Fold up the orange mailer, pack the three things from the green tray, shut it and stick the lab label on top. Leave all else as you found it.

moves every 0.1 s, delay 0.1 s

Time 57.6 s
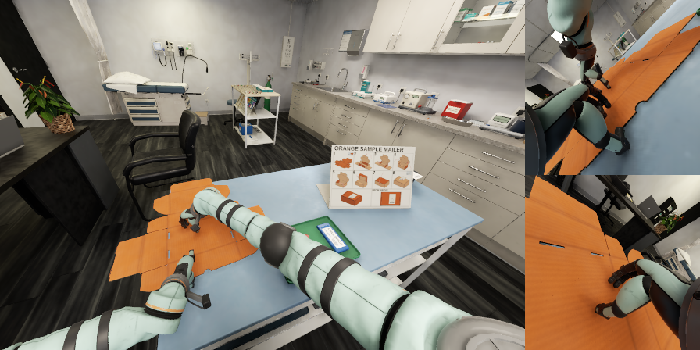C534 R439642363500600501409500541042t512513605i518567605m503569605e515584309 L452644324500594535522534408027t514488591i513434592m505464563e396595248 E477526

Rt507489500 L496503510
L496503510t499497499
Ri500501500m501499501 Lt499495499
Rt504492500m501500501
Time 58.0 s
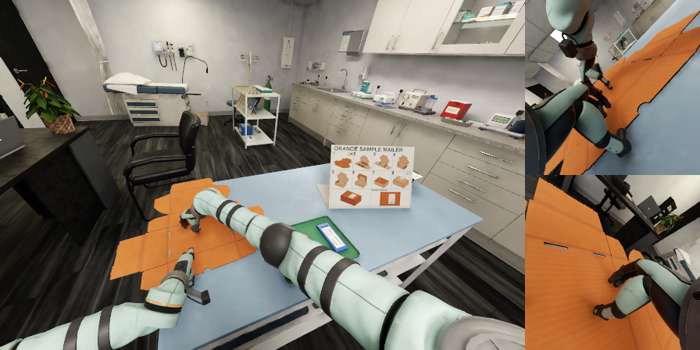C534 R439642363500600501409500541048t515508605i517567605m503570605e514584309 L452644326500594534522533408028t514490591i513434592m505464563e396594250 E477526

Rt500505500i500496500m501498500 Lt499494499
Rt499515498i500492499m501496499 L498503505502499501500
Rt500523496i500487498m501493499 L498501505506499502500t499493498
L498498504509500502500
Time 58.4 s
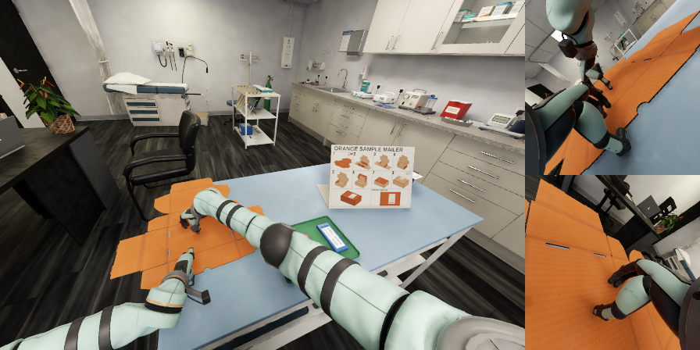C534 R439642363500600500409500541036t513515604i518562604m504566604e514584309 L451644326498593537522537410027t514488591i513434592m505464563e396595249 E477526

Rt500512499i500496500 L498496503511500502500t499494498
R502509500t500498501i500503501m500500501 L499494503511500503500e501504496
Rt499491502i500507502m500503501 L500494501510500503500
Rt499489502i500509502 L500494499510500503500t499501501
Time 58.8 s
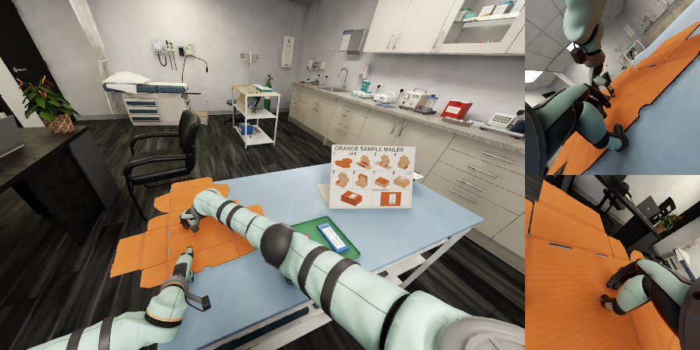C534 R438643363499600500409499541018t514527602i518555603m504562603e515585308 L451642326495586550520550416021t513483589i513434592m505464563e397597246 E477526

Rt499488503i500510502m500504502 L500494500510500502500t500503502
Rt499487503i500511502 L500494501509500502500t500504502
Rm500505502 L500494500509500502500
Rt499487503i500510502 L500494501509500502500
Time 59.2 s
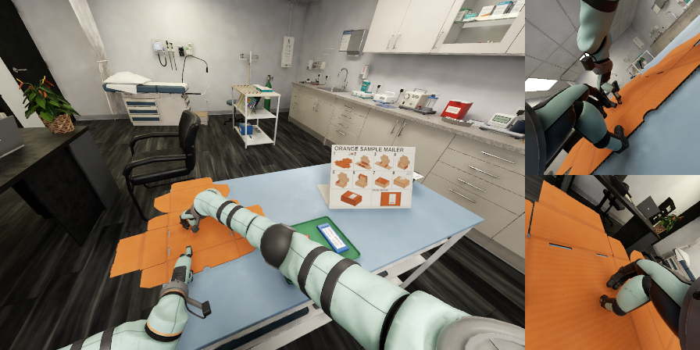C534 R438643363499600501409499541020t514526602i517557603m504562604e515585308 L451639327492578562518562424024t513486591i513434592m505464563e397600244 E477526

Rt499487503 L499493502509500502500
Rt499486503i500509502 L498493503508500502500
L498495505503500501500e499496504
L498496507497500499500
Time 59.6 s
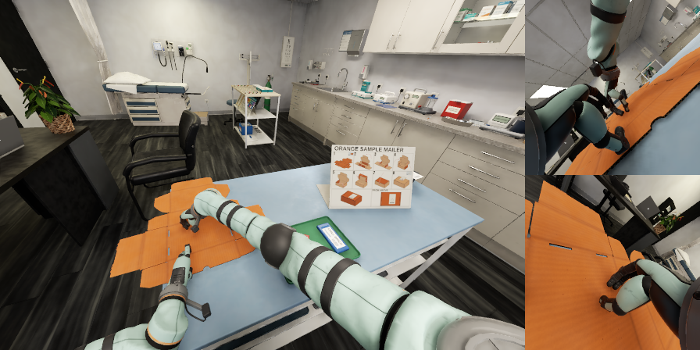C534 R438642363499600501409499541023t514525602i517558604m504563604e515585309 L450636328491571570517570431025t513487591i513434592m505464563e397600244 E477526

L497496508493500498500
L497495507490500498500
Ri500509501 L498496506489500498500
L499497506491500498500
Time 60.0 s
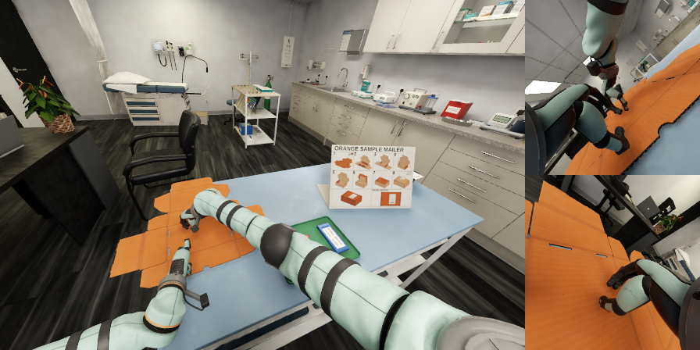C534 R438642363499600501409499541023t514525603i517558604m504563604e515585308 L449634331493580560519560422025t513487591i513434592m505464563e396596246 E477526

L499498503495500499500
hold
hold
L503500495494501498500
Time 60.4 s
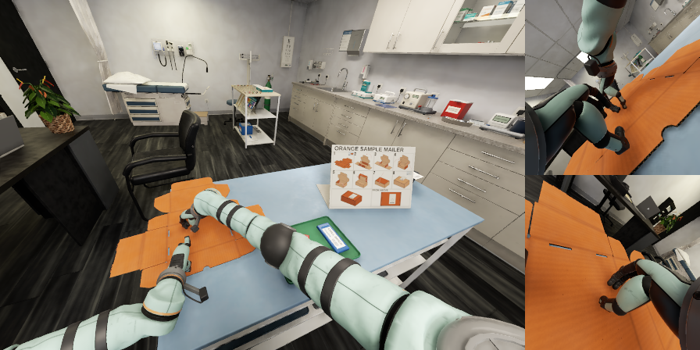C534 R438642363499600500409499541024t514525603i517560604m504563604e515585308 L449634331494582556519556420025t513487591i513434592m505464563e396595247 E477526

L505500488489501497500e496492502
L506500486487500497500e497492503
L507501486486500497500e498495503
L505505490489500498500e500498502
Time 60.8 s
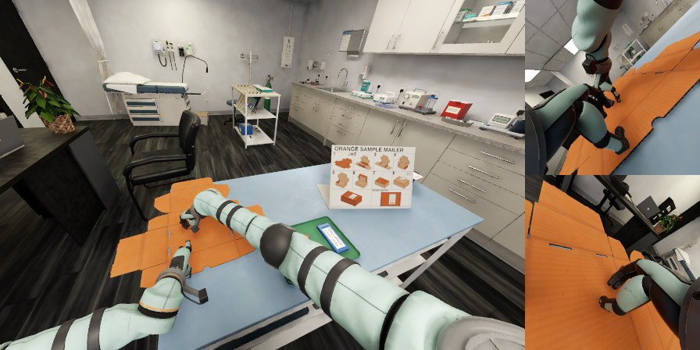C534 R438642363499600501409499541024t514525603i517561604m504563604e515585308 L452635325498592540521540411025t513487591i513434592m505464563e394592248 E477526

L503510495494500499500e501501500
L501513498
L500513500
L500511501
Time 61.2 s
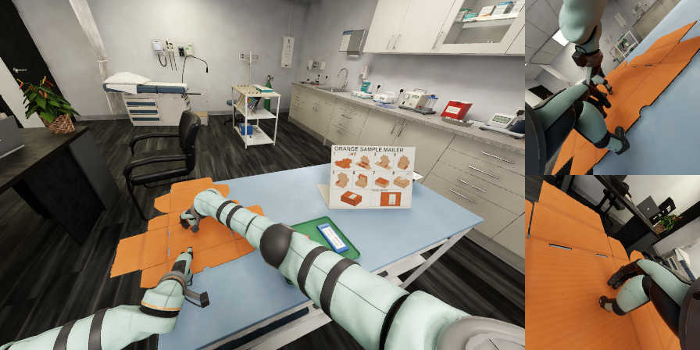C534 R438643363499600500409499541024t514525603i517561604m504563604e515584308 L452640323499594535521535409025t513487591i513434592m505464563e395594248 E477526

L500509502
L499509503
L499508504
L498504505
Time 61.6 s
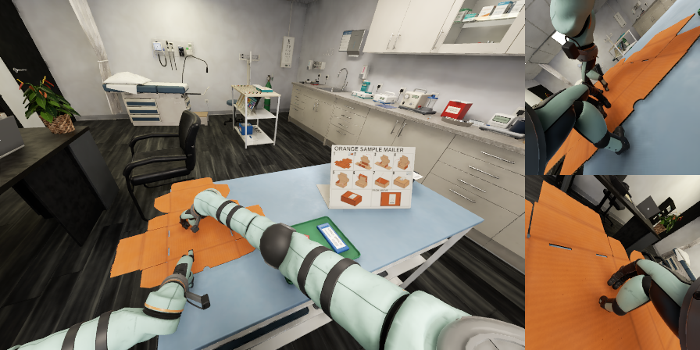C534 R438643363499600501409499541025t514525603i517561604m504564604e515584308 L452644324499594535521535409025t513487591i513434592m505464563e396595247 E477526

L497502507
L496502509500500500500
L496502509
L496502509e500496505
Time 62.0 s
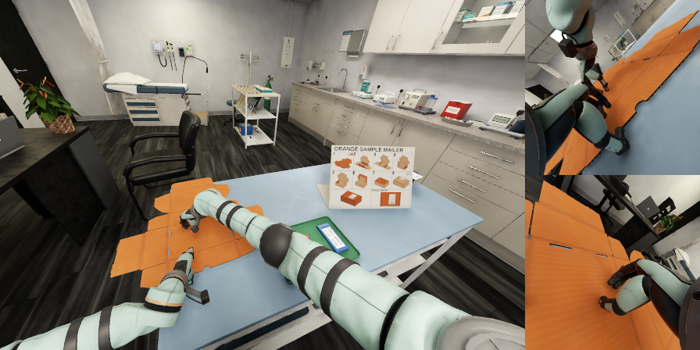C534 R438643363499600501409499541026t514525603i517562604m504565604e514584309 L451644327499594534521534408027t514489591i513434592m505464563e396594249 E477526

L496503510
L496503509t499497499
L497503507
Rt500491501 Lt498496499
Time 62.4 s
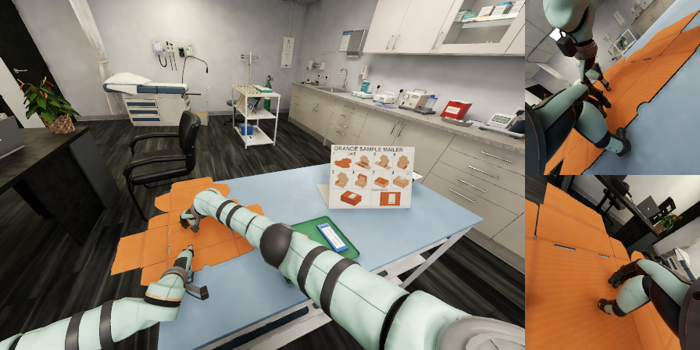C534 R439642363500600501409499541033t513521603i517566605m504566605e514584309 L450644328500594534521533408028t515490591i513434592m505464563e396593250 E477526

hold
Lt499495499
hold
Lt499494499
Lt498494498
Lt498493498
L498500505505500501500
L498498506509500502500
L498496505511500503500t498495498
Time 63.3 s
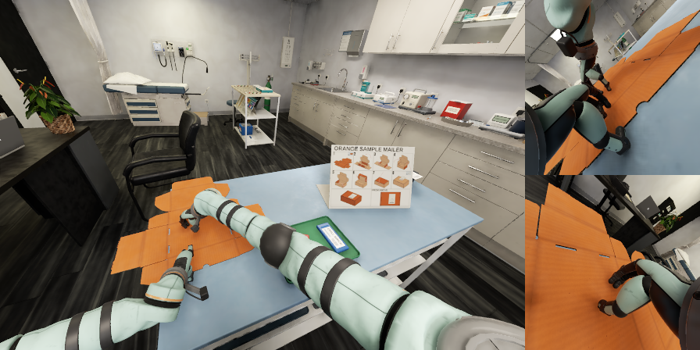C534 R438642363499600501409499541036t512518603i517567605m504567605e514584309 L450644328499593538521537410025t514487590i513434592m505464563e396594249 E477526

L498495504511500503500
L499495501510500502500t500499500
L500494500510500502500t500502501
L500494500510500502500t501504502
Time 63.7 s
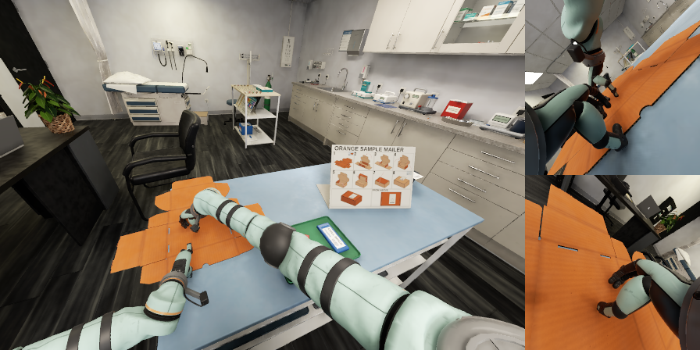C534 R438642363500600500409500541037t512516603i517566605m504566605e515584308 L449641329495586552519551416021t513483589i513434592m505464563e397598246 E477526

L500493501510500502500e501503497
L500494501509500502500e501502498
L500494501509500502500e501504497
L499493502509500502500t500501500e501504498
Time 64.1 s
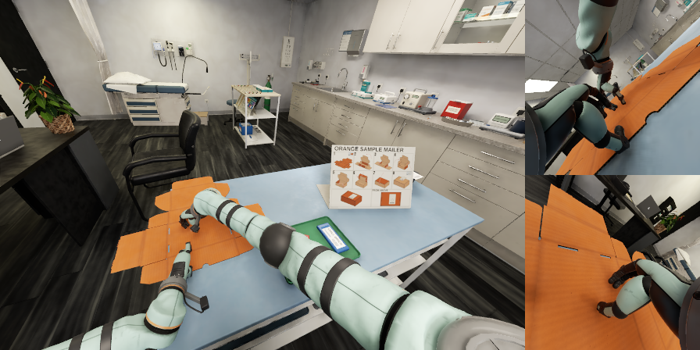C534 R439642363500600500409500541037t512516603i517566605m504566605e515584308 L449639330493577563517564425024t513486591i513434592m505464563e397599244 E477526

L498493503507500502500
L497493506501500500500
L497493509494500498500
L497494509489500498500
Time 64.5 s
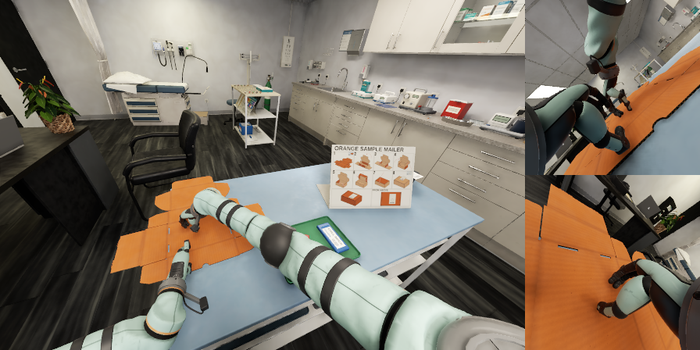C534 R439642363500600500409500541037t512517603i517566605m504566605e515584308 L448635332492573567517568428025t513487591i513434592m505464563e397598245 E477526

L498496508487500497500
L499497505491500498500
hold
hold
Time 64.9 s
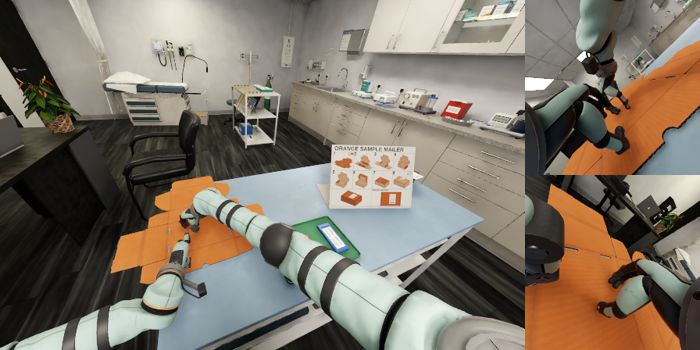C534 R438642363500600500409500541037t512516603i517566605m504566605e515584308 L448634334495582556518556419025t513487591i513434592m505464563e396594248 E477526

hold
R504510497 L500500499 B501500500
R505510494 L501500496 B504500500
R506510491 L503500494 B507500500
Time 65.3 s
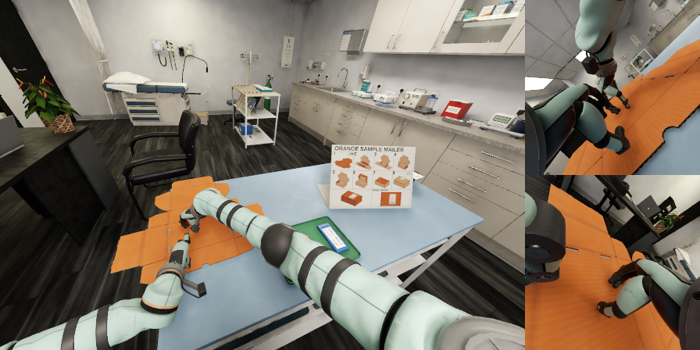C534 R439642362500600501409500541037t512517603i517567605m504567605e516586309 L448634333495582556518556419025t513487591i513434592m505464563e395595247 E477526

R506510489 L504500493e499500498 B510500500
R506510489 L504499492 B510500500
R506510491 L503499493 B508500500
R505510493 L502499495 B506500500
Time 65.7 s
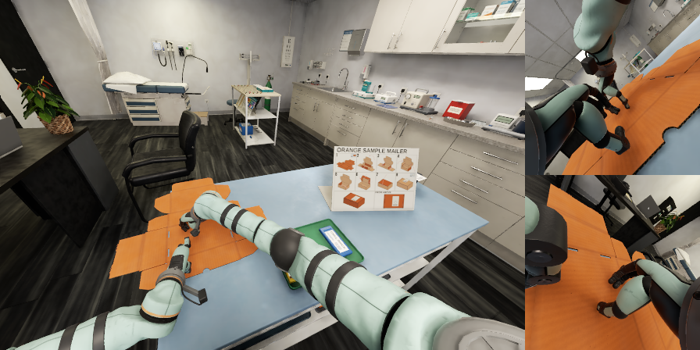C534 R440642358500600501409500541037t512516603i517566605m504566605e522590309 L449634330495583556518556419025t513487591i513434592m505464563e395595246 E477526

hold
hold
L500500500
hold
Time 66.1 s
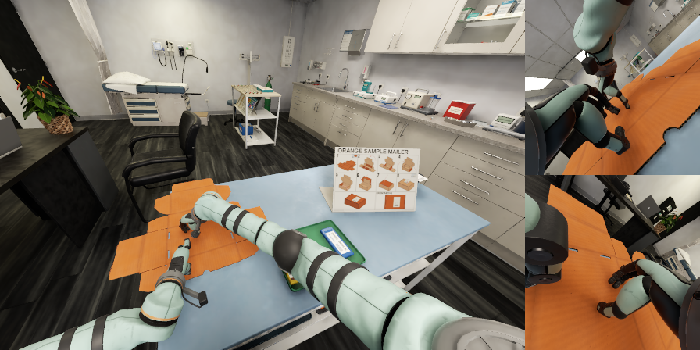C534 R440642358500600500409500541037t512516603i517566605m504566605e523591309 L450634329495582556518556419025t513487591i513434592m505464563e395596246 E477526

hold
hold
R498499495 L497497487
R496499490 L494496474501501500500
R495499486 L488497468504507499500
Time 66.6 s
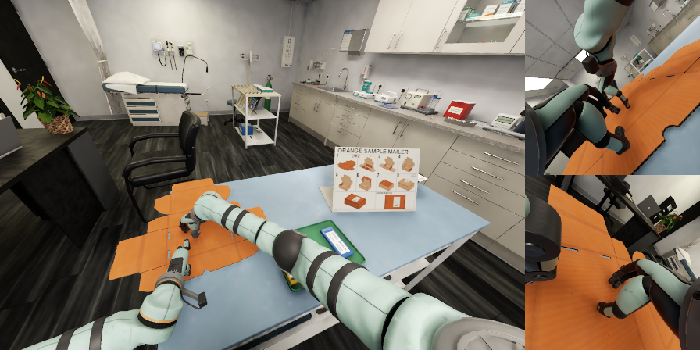C534 R440642355500600500409500541041t512513604i517567605m504566605e523591308 L448634323495582557518557419025t513487591i513434592m505464563e392596240 E477526

R496499484t501498500m500502500 L484501466507514497500e469479468
R496499485t501498500 L481504466509519497500e468474465
R496497487t502498500 L480507468510521497500e473477463
R499489492t501499500 L482508472508520496500
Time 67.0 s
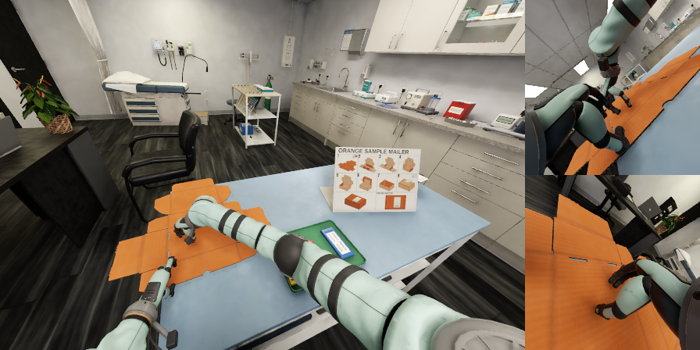C534 R438642350500600500409500541043t512511604i517567605m504568605e524594307 L442635311511575565503565424025t513487591i513434592m505464563e380587225 E477526

R501483499 L485507478506517497500
R499486508500501500500 L492504487503510499500
R496493515
R495500517500502500500 L501500499
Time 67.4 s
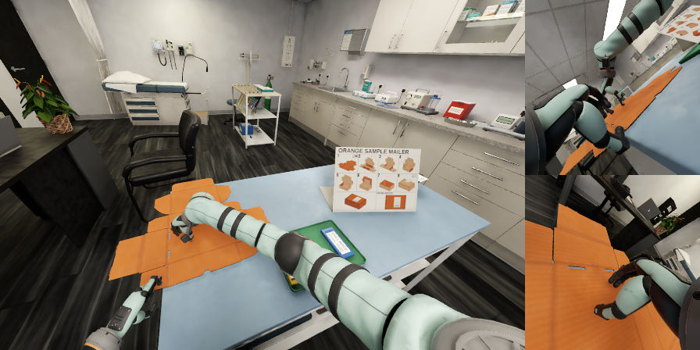C534 R437637352500600500409500542044t513511604i517567605m504568605e522590308 L437637303526570567491570430025t513487591i513434592m505464563e376583218 E477526

R495504514500502501500
R498507508
R501509502
R503509499
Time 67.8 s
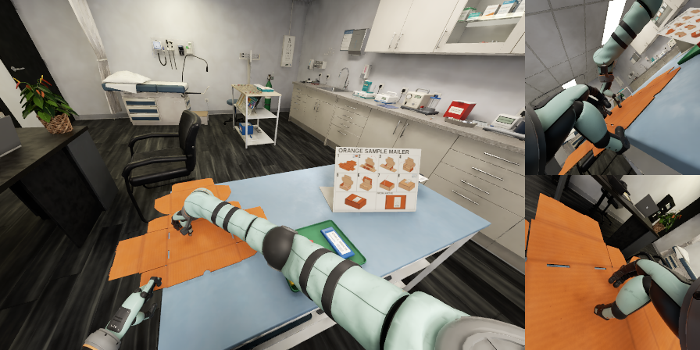C534 R435640357500600500410500543044t513511604i517567605m504568605e516586307 L437637303526570566491570430025t513487591i513434592m505464563e376584217 E477526

R502507498
R502504498
R502502499t500501500
Rm500499500
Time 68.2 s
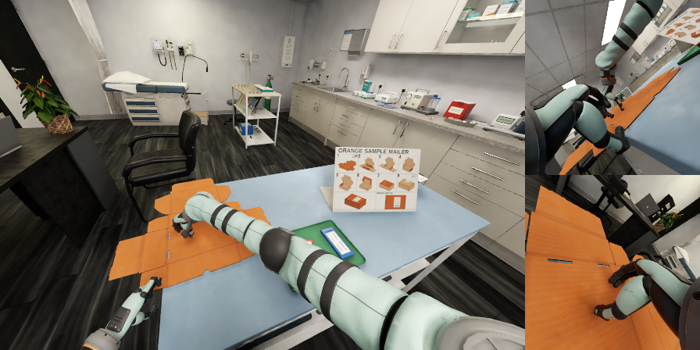C534 R434642357500600500410500543044t513511604i517567605m504568605e515586306 L437637303526570566491570430025t513487591i513434592m505464563e376584218 E477526

hold
Ri501501501m499499501
Rt500501501
hold
Rt500502501 L502498500
Rt500502500i500502500
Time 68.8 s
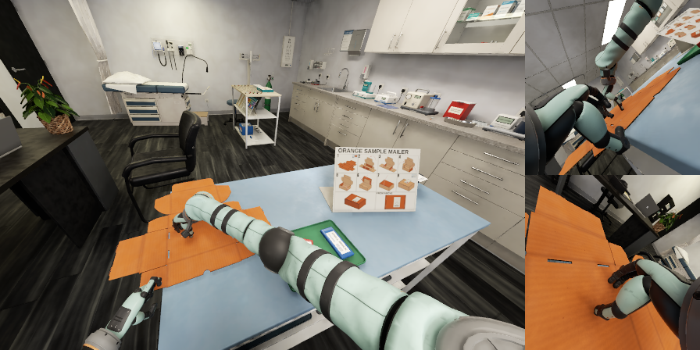C534 R434642357500600500410500543044t513510605i518567606m503567605e515586307 L437637304526570566491570430025t513487591i513434592m505464563e376584218 E477526

hold
hold
R503492499 L499502502
R504484501 L498506505
R510486508i500499500m501500500 L498508506
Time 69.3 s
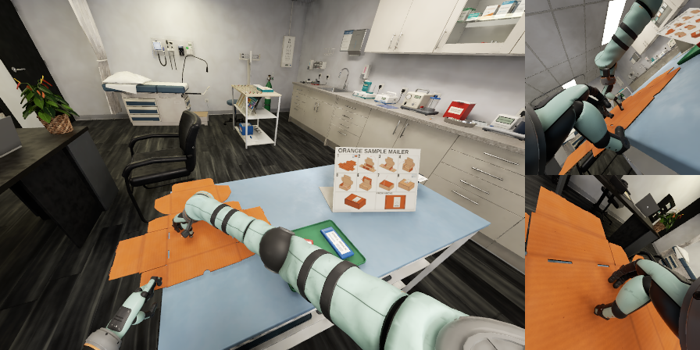C534 R435640357500600500410500543044t513511605i518569606m503567606e517586307 L437638304526570566491570429025t513487591i513434592m505464563e377584218 E477526

R516494514t500499500 L497508506
R516501513 L497508506
R512505509 L498509506
R507508504 L497508507
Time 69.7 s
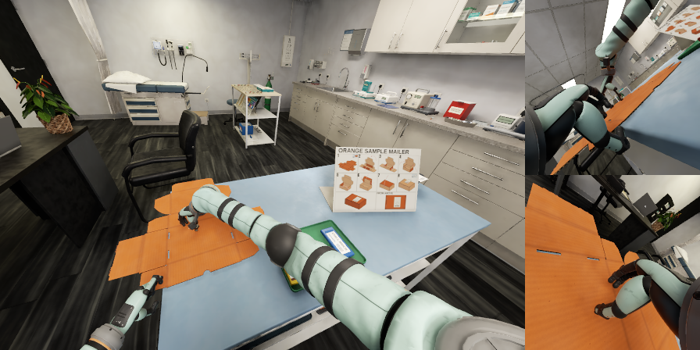C534 R440639363500600500410500543044t513511605i518568606m504567606e519586309 L435642307526570566491570430025t513487591i513434592m505464563e378587220 E477526

R503509501 L497507508
R502505499 L498503509e503502510
L498500511e503500511
L499499511e503500509
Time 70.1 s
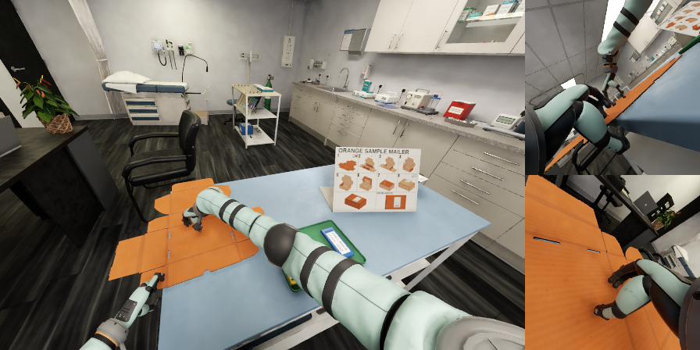C534 R441642364500600500410500543044t513511605i518568606m504567605e518585309 L434645312527570566491570430025t513487591i513434592m505464563e380588223 E477526

Rm499501500 L499498511e503500508
L498498510e503501508
L498498509e502501507
L500495506e501499505
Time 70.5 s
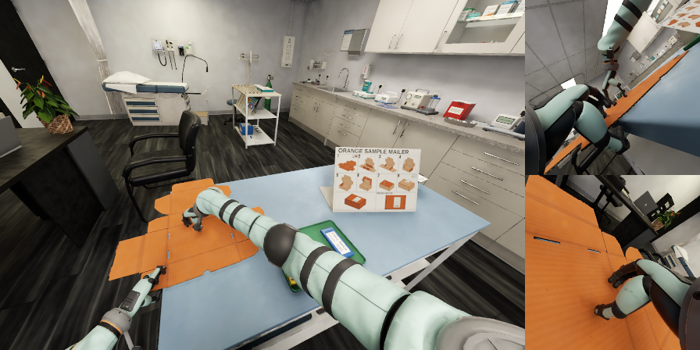C534 R441642364500600500410500543044t512511605i518568606m503567605e518586309 L433645316526570566491570430025t513487591i513434592m505464563e380588226 E477526

L501491502e499496502
L502488500e498495501
Rm500501500 L503487500e498495501
L505486503501496500500e500498503
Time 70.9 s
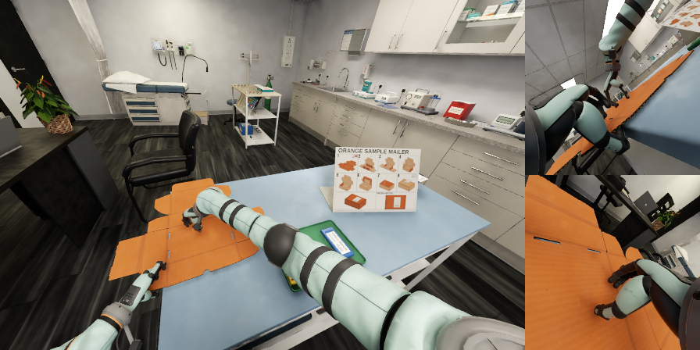C534 R441642364500600500410500543044t512511605i518567606m503568605e518585308 L433642317526570566491570429026t513487591i513434592m505464563e380586226 E477526

L508487505501493501500
Rm501500500 L511489507500490502500
Rt502502500 L513489509499488502500
L514491510497488503500t501498499
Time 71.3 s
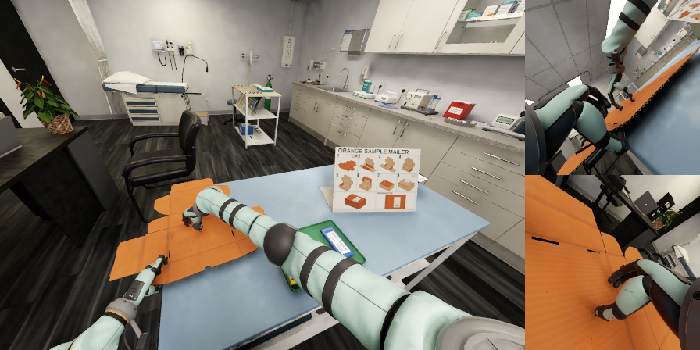C534 R441641364500600500410500543046t510509604i518567606m503568605e517585309 L436638320517570569498571429026t513488591i513434592m505464563e382589229 E477526

Rt504503500 L515492511496487503500
Rt505504500 L515492512494486502500
L514492512491487502500e516507522
Rt507504500 L512493511490489501500e515503523
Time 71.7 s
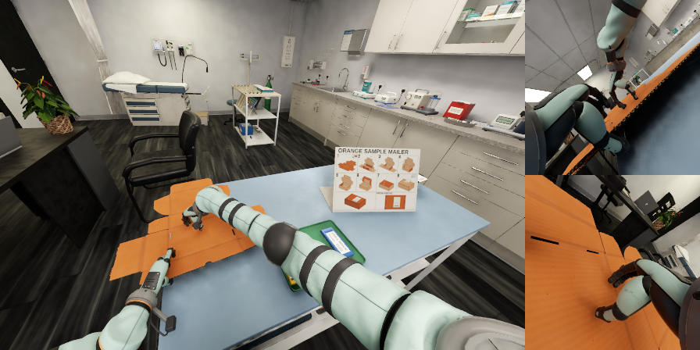C534 R441641364501600500410501543046t509509604i518567606m504568605e517584309 L441635324502576565510565425026t513488591i513434592m505464563e388593236 E477526

Rt508504500 L510495510490491500500
Rt509505501 L506496507493495500500t502498499
Rt509505501
Rt510505501 L501497501t502497499
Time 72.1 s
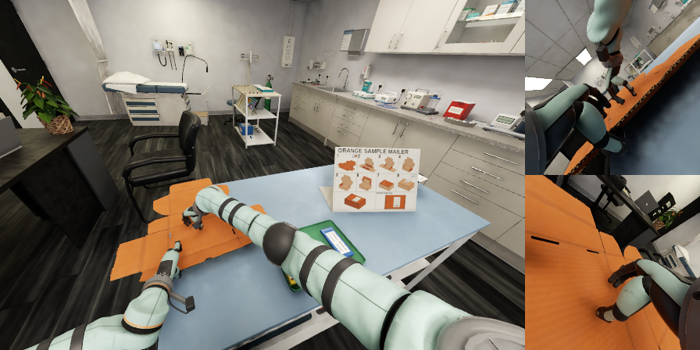C534 R441641364501600500410501543045t509510604i518567606m504568605e516584309 L443635327495583556518556419026t513488591i513434592m505464563e391594241 E477526

hold
Rt511505501 L501497502499499500500
L500496505494499498500
Rt512506500 L499494509489500496500
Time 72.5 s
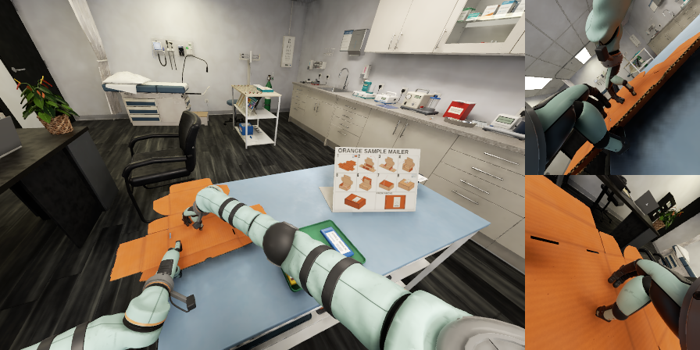C534 R441641364501600500410501543045t510510604i518567606m504568605e517584309 L444635327495584554518554418025t514487591i513434592m505464563e391593242 E477526

Rt512506500 L498492512486500495500
Rt512505500 L496493514484500494500t501497498
L495494516485501492500e498473518
Rt510503500 L494494517486502491500
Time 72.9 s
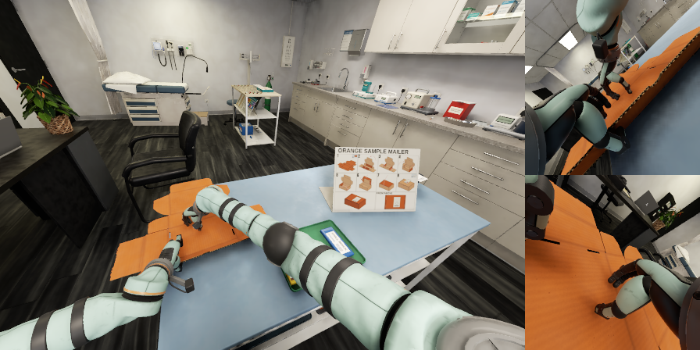C534 R441641364501600500410501543042t514513604i518567606m504568605e517585309 L443633332503593536521534409025t514487590i513434592m505464563e390584248 E477526

Rt508501500 L491495517488502491500t501498499
L490496515491501492500
Rt505498500 L493496510495500495500t501499499
Rt503496500
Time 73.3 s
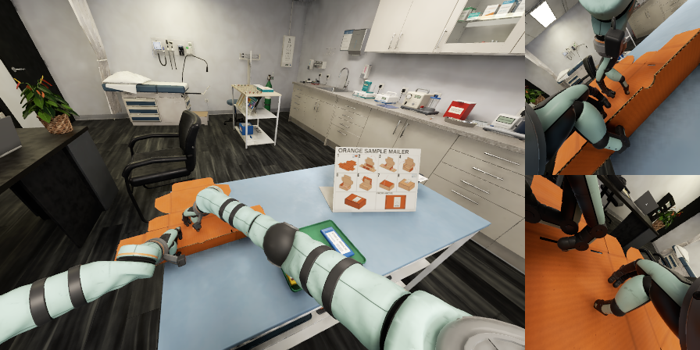C534 R441642364500600500410500543038t518517604i518567606m504568605e517585308 L440633337515597521522517404024t515486590i513434592m505464563e390577251 E477526

Rt501494501
Rt500493501
Rt499492501 Lt500500499
R502504497t499491501
R502506498t498490500 Lt501500499
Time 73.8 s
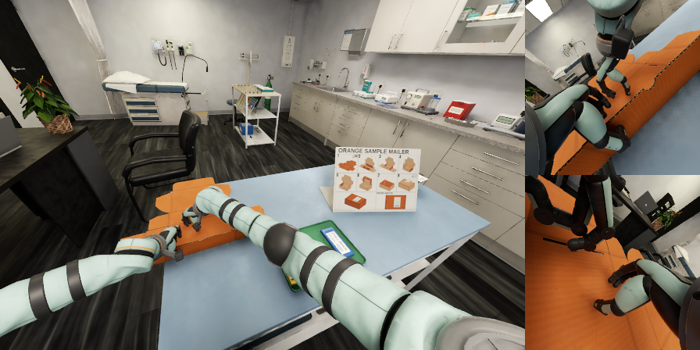C534 R441642364500600500410500543039t517516604i518567606m504568605e517585308 L439633338516597520522516404025t515486590i513434592m505464563e390577251 E477526

R503507498t498489500
R504507498t497489500
Rt497490500i500501500m499500500 Lt501500499
Rt496490500
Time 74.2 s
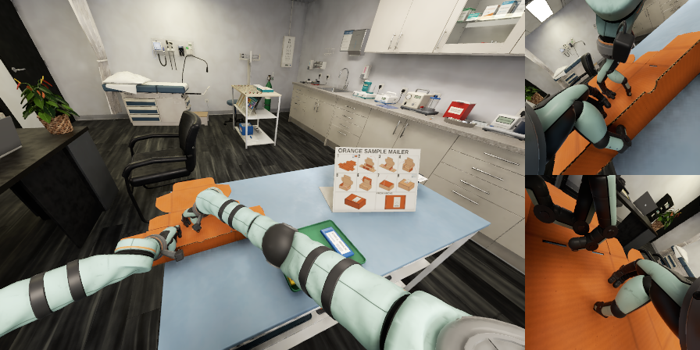C534 R440642364499600500410499543041t516514604i518567605m504568605e516585309 L439632338516597520523517404025t516487590i513434592m505464563e390577252 E477526

R504507499t495489500
hold
Rt495489500
Rt494489500i500502500 L500499502499500499500
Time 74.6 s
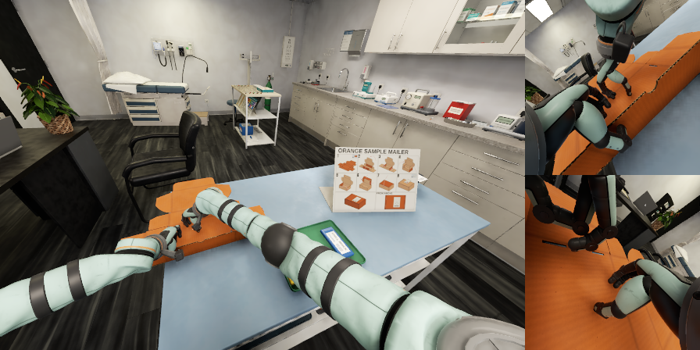C534 R440642364499600500410499544042t515512604i517567605m503567605e516584309 L439633338516597520522516404025t517487590i513434592m505464563e390577252 E477526

R504508499 L495500507498501498500
R504509499t494489500m500500501 L490501513497502497500
R505510499t493489500i501503500 L487504517496501496500
R505511499m501501501 L487506518495501496500
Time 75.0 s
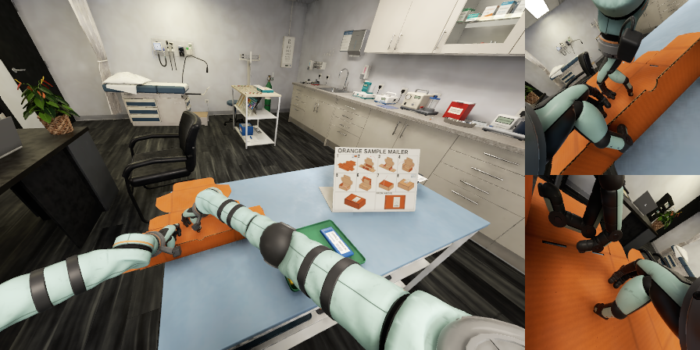C534 R440642365499600500410499544043t514512604i517567605m503567605e514584309 L437633341520597517521512403025t518487590i513434592m505464563e390575254 E477526

Rt493489500 L488508519496501498500t498500500
Ri500499500 L490509518497500498500t497500500
Rt492489500 L492509514497500498500
L495508509498500499500t497499499
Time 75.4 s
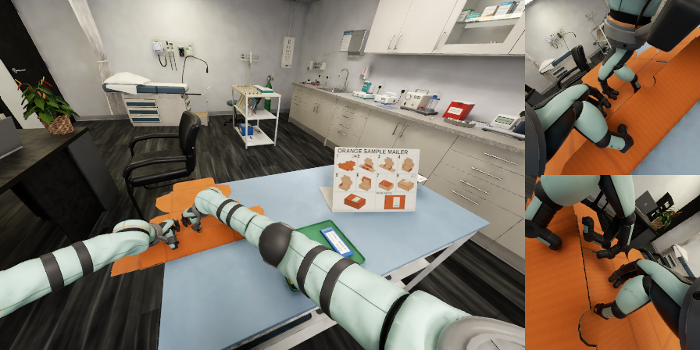C534 R439642365500600500410500544044t514512605i518569605m503567605e514583309 L433637348525596511521505402026t518488590i513434592m505464563e394574259 E477526

L496507507499499500500t497498499
Rt492488499 L496507507499499500500t496497499
L497507506
Rt494486499 L497506505500500501500t495496499
